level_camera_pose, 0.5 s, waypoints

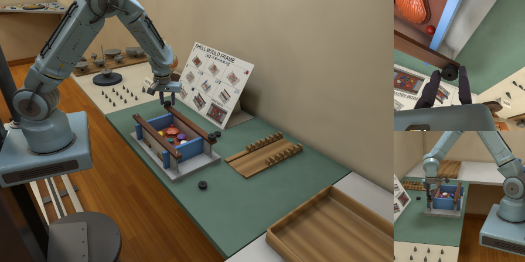R -139 535 1049, 0 100 -1, -99 0 16, 36. Base. Camera 657, 0 55 84, 100 0 0
R465634512500600499401500516036 B500500500

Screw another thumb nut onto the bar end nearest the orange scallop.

R467634509500600499439500421036
